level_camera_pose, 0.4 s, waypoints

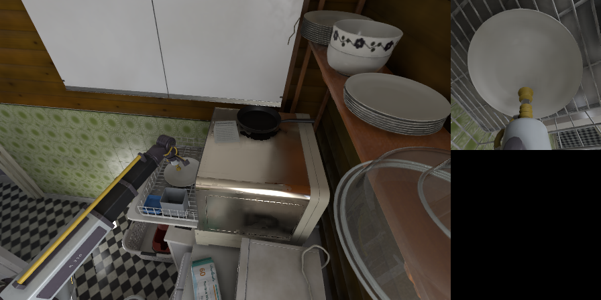R -220 872 765, 16 98 7, -35 13 -93, 40. Camera 2006, 1 69 72, 100 -2 0
R445718441516598507465513407040

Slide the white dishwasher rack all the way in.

R421705442550586509481522404040
